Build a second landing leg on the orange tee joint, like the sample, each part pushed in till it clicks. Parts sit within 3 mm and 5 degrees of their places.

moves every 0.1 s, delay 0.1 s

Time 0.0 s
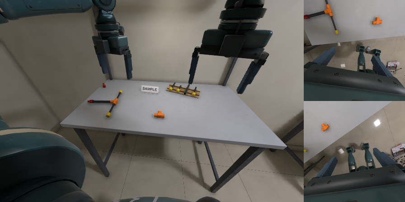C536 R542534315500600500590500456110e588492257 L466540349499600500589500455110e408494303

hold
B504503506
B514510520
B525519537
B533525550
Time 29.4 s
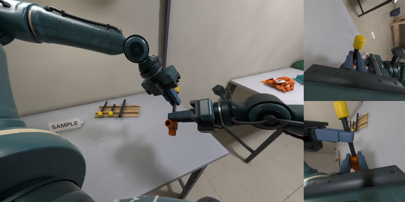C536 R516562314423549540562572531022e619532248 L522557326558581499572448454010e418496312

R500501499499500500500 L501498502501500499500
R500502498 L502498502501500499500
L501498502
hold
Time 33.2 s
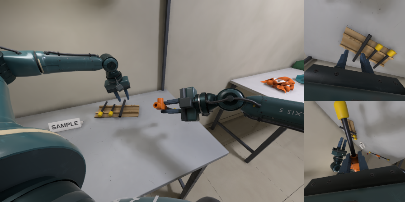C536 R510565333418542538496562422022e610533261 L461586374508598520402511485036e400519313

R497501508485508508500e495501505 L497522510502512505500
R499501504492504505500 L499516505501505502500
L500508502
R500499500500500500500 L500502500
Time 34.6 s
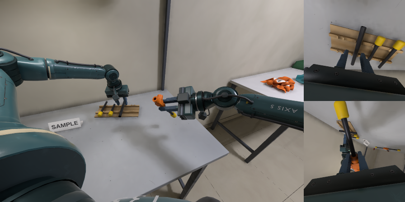C536 R509566336417541538483546413022e608534263 L455600378505598522400505498036e402523316

L500518504e508499507
L501508502
L500502500
hold
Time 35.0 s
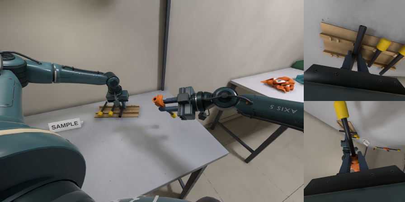C536 R509566336417541538483546413022e608534263 L455606379504598522400505498015e404523318

hold
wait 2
L500499500
L500494500
L500481500
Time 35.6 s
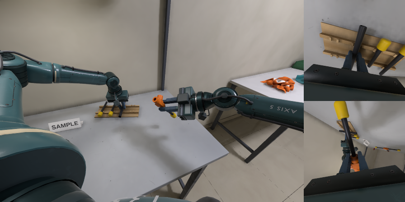C536 R509566336417541538483546413022e608534263 L455605379504598522400505498014e404523317

L502468500
L508458499499494497500
L514454499498487494500
L519462499497477489500
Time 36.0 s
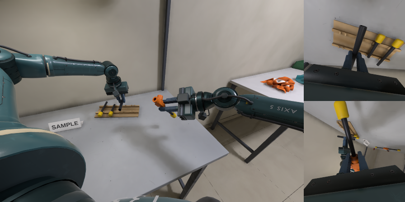C536 R509566336417541538483546413022e608534263 L458589379507598521401509488014e403518315

L523473498495469485500
L524481498493466484500
L525483498491465484500
L526484497490465484500
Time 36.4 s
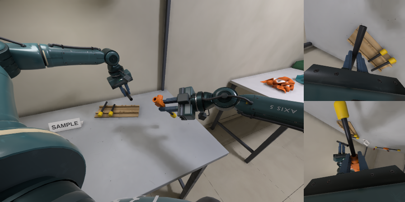C536 R509566336417541538483546413022e608534263 L468579378519597518424526441014e405515315

L526483497490466484500
L527482497488466484500
L528481496486467485500
L529480496485467486500
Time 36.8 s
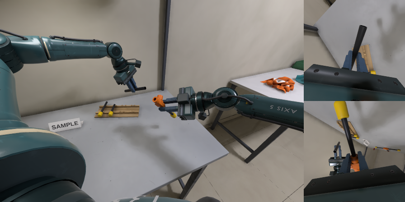C536 R509566336417541538483546413022e608534263 L480571376533593514471524408014e408511316

L530479496485468486500
L531478495484468486500
L530477494482469487500
L531477494481470487500
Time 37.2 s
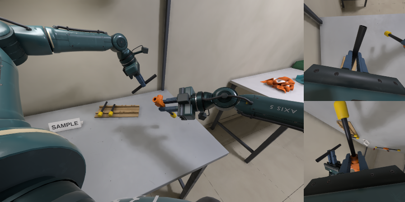C536 R509566336417541538483546413022e608534263 L494561374545589511522501402014e414506317

L531477493480470487500
L530478492479470488500
L529478491478471488500e508497503
L527481489477472488500e503503504
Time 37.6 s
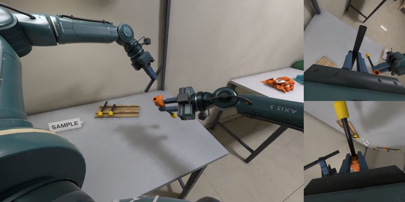C536 R509566336417541538483546413022e607534263 L507551371557582507559466427014e419503318

L522486486477475489500e500504502
L514495480484483493500e495502498
L507502478492491496500
R500499500 L501503484497496498500
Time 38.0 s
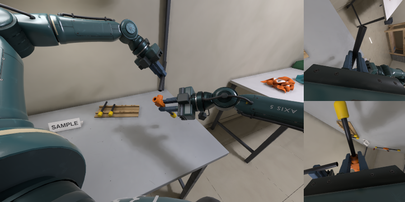C536 R509566336417541538483546413022e607534263 L514548363564577505570444456014e417503317

L499503492
hold
hold
hold
hold
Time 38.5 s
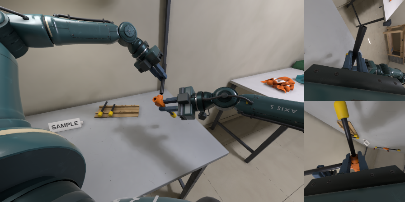C536 R509566336417541538483546413022e608534263 L514549361564576505570444457014e416503317

hold
L499501498499501501500
L498501496498502501500
L499501495
L499501495499501501500
L499501495
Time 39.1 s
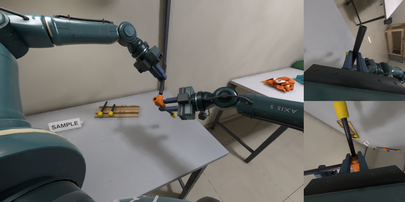C536 R509566336417541538483546413022e608534263 L513549359564577502570443457014e416503316

L499502496
L499503496
L499502495
L499502495
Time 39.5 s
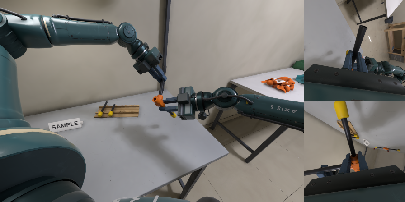C536 R509566336417541538483546413022e608534263 L513550357563578502570444456014e415503316

L499503495
L499502497
hold
hold
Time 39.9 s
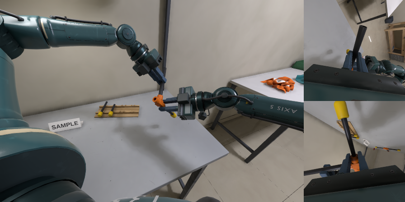C536 R509566336417541538483546413022e608534263 L512551355563578502570444456014e414503315

L500501498
L499502495
R501498503500501501500 L498504493499501500500
R502496505500502502500 L498505493499501501500
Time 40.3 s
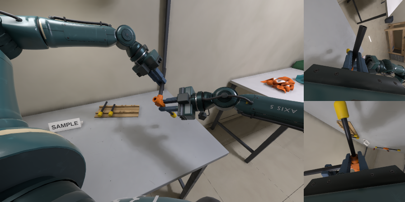C536 R509566336417541538483546413022e608534263 L512552354563577501570443456014e413504315

R504494508501504502500 L499507492498502502500
R506491511501505502500 L499509490497503503500
R507489514501506503500 L498511488496503504500
R508487516502507504500 L498513487495503505500
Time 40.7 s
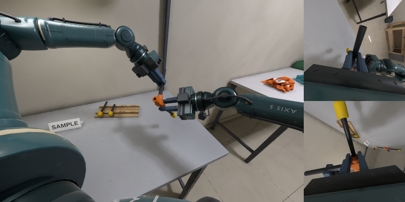C536 R509566336417541538482546413022e607534263 L512552354563577501570443456014e412504315

L498513486
R508487515 L498512486
R506491512502505502500 L498510490496503503500
R504494507501503501500 L499506494498502502500
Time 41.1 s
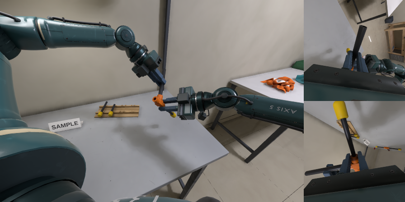C536 R509566336417540538482545413022e608534263 L512552354563577502570444456014e412504315

R502497503501501500500 L500503497499501501500
R501500500501500500500 L501501499500501501500
R500502498500499499500 L501499501500500500500
R499502497 L500498502
R498502497500498499500 L500498502501500500500
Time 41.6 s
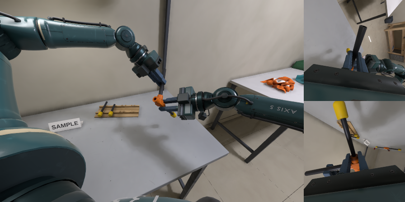C536 R509566336417541538482545413022e608534263 L512552354564577502570443456014e412504315

L500498502501500500500
hold
hold
L500498502501500500521
hold
